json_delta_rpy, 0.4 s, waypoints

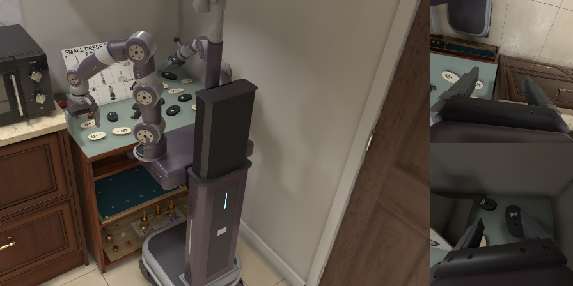R 743 -307 897, 70 21 -68, 28 -96 -1, 80. L 247 373 981, 0 0 -100, 0 100 0, 94. Base. Camera -1082 803 1884, 63 -52 -58, -59 -80 7

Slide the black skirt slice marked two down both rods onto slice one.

{"right": {"position": {"x": 20.4, "y": -27.4, "z": -26.7}, "rotation": {"roll": 0.1, "pitch": -1.8, "yaw": -8.7}}, "left": {"position": {"x": 0.7, "y": -0.1, "z": -0.2}}, "base": {"forward": 0.4, "left": 0.0, "turn_left": 0.0}}
